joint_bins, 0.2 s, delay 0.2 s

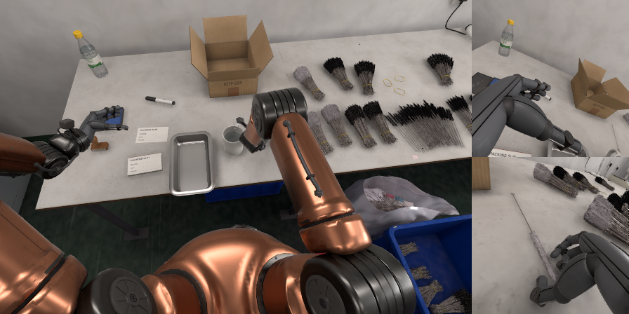R joints -9 85 -20 80 60 -34 19, 608 -183 -1, 44 17 -88, 37 -93 0, 21, tips 13 15 90, 14 62 91, 5 37 62, -8 34 55. L joints 31 41 -6 108 103 52 -77, 533 267 263, 33 -90 -30, -91 -38 16, 81, tips 13 10 103, 18 -89 104, 3 -89 105, -11 -90 102. Torso joints 177. Camera 47 -9 809, 50 -6 -87, -13 -99 0

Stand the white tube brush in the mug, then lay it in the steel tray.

128 128 128 128 128 128 128 48 129 129 128 129 126 128 128 128 128 128 128 128 128 128 128 128 128 128 128 255 128 128 128 128 128 128 128 128 128 128 128 128 128
